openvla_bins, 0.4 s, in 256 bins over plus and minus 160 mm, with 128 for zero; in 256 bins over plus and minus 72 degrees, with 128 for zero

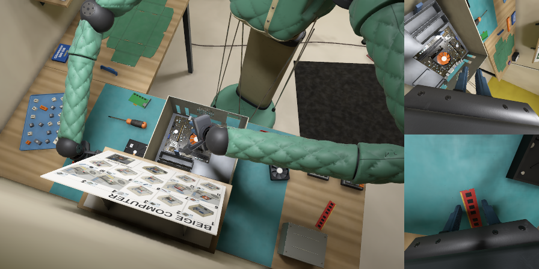R -507 121 1166, 1 36 93, 15 92 -36, 46. L -30 -28 918, -40 -22 89, -26 -91 -33, 18. Base. Camera 1138, -1 -36 -93

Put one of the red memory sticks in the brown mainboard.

128 128 128 128 128 128 3 128 128 128 128 128 128 42 128 128 128
